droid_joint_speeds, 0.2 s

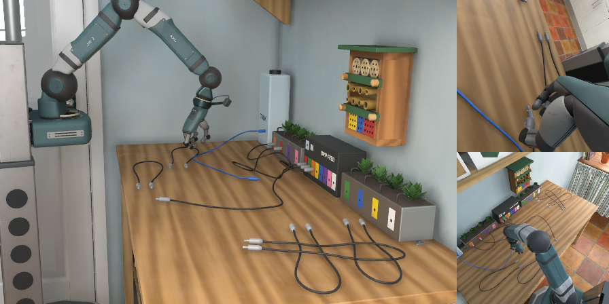R joints 20 34 102 61 145, 493 -146 84, 33 25 -91, -91 -16 -38, 9, tips 18 30 106, 18 64 107, 6 43 74. Torso joints 649. Base. Camera -168 -1844 479, 40 89 -22, 91 -41 2

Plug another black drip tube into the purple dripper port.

[-0.34, 0.41, -0.31, 0.71, 1.02, 0.90, 0.000, 0.000, 0.000, 0.000, 0.000, 0.000, 0.000, 0.000, 0.000, 0.000, 0.000, 0.000, 0.00]
